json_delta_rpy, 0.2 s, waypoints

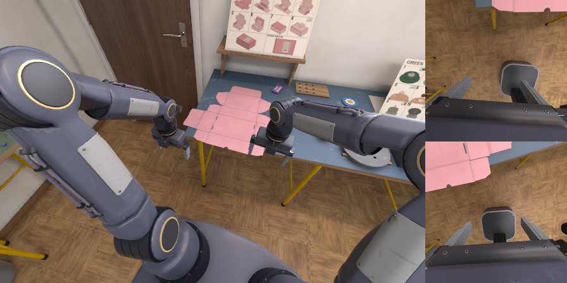R 444 -3 180, 0 0 -100, 0 -100 0, 110. L 342 333 153, 0 0 -100, 0 -100 0, 110. Base. Head 24 52. Camera 36 29 735, 56 25 -79, 41 -91 0

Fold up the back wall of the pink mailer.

{"right": {"position": {"x": 1.1, "y": 0.3, "z": -1.3}, "rotation": {"roll": -0.1, "pitch": 0.1, "yaw": 0.0}}, "left": {"position": {"x": 1.2, "y": 0.6, "z": -0.7}, "rotation": {"roll": -0.1, "pitch": 0.1, "yaw": 0.0}}, "base": {"forward": 35.1, "left": 15.4, "turn_left": 1.9}}
